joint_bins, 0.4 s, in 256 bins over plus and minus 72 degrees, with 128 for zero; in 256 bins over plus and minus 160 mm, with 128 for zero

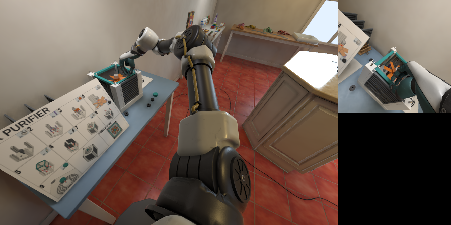R joints -42 119 51 1 46 112, 548 -597 236, 5 3 -100, 99 16 6, 4, tips 18 40 122, 22 61 124, 4 57 122, -10 40 66, -22 39 60. Torso joints 269. Base. Head -64 42. Camera 77 -82 610, 26 -66 -70, -89 -44 9

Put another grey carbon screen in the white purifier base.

138 129 130 120 146 116 43 126 123 129 129 129 129 129 132 130 128 128 128 128 128 128 128 128 128 128 128 128
